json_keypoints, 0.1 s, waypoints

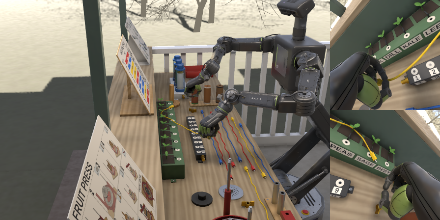R 566 -109 127, 2 -9 -100, 96 -28 5, 0, tips 17 38 106, 19 54 108, 6 43 69, -10 41 62, -21 40 56. L 557 400 123, 2 12 -99, -98 -20 -4, 0, tips 18 -39 107, 20 -51 108, 6 -45 63, -10 -43 55, -22 -42 51. Base. Camera 814 1810 886, -4 -92 -40, -100 5 -2
{"right": {"points": [563.7, -97.6, 246.2, 556.5, -106.0, 126.3, 575.7, -111.5, 127.2], "thumb": [17.0, 38.2, 105.7], "index": [19.4, 54.2, 107.7], "middle": [6.5, 43.3, 69.5], "ring": [-10.1, 40.9, 61.9], "little": [-21.4, 40.3, 55.8]}, "left": {"points": [554.5, 386.1, 242.1, 546.7, 398.3, 122.6, 566.3, 402.2, 123.3], "thumb": [18.1, -38.9, 107.1], "index": [19.8, -51.4, 107.9], "middle": [6.5, -45.2, 62.5], "ring": [-10.0, -43.4, 55.2], "little": [-22.4, -42.4, 50.8]}, "base": [0.0, 0.0, 0.000]}

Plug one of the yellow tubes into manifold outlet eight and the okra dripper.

{"right": {"points": [620.8, -100.5, 247.7, 615.4, -87.7, 127.4, 642.4, -105.6, 128.7], "thumb": [17.0, 27.9, 106.7], "index": [17.3, 66.1, 107.8], "middle": [6.5, 43.3, 74.5], "ring": [-10.1, 40.9, 65.9], "little": [-21.2, 40.4, 57.7]}, "left": {"points": [554.2, 386.1, 242.3, 546.4, 398.2, 122.8, 566.0, 402.1, 123.6], "thumb": [19.1, -51.0, 100.0], "index": [21.6, -41.3, 101.7], "middle": [6.4, -45.6, 61.1], "ring": [-10.6, -43.2, 55.4], "little": [-21.5, -42.7, 50.2]}, "base": [-0.3, 0.3, 0.001]}
